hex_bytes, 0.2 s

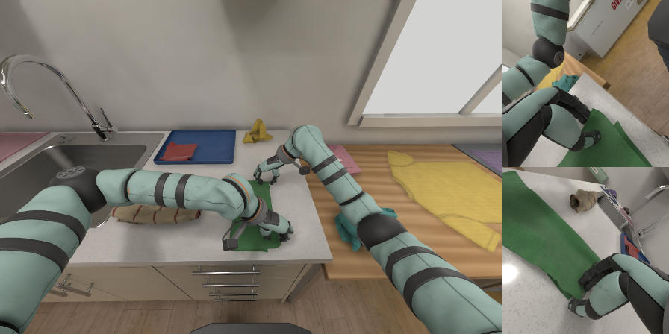R 55 441 396, 0 100 0, -100 0 8, 25, tips 13 21 104, 18 58 105, 4 58 105. L 64 441 199, 4 100 6, -100 4 4, 20, tips 13 -24 104, 18 -56 105, 4 -58 105. Base. Head 0 35. Camera 1364, 0 68 73, 100 0 0

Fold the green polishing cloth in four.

801816806800800800C7F80282B8027FF7D18028007CA8038038207FE800800800D128127947E78008467E78008367EC800800800800800
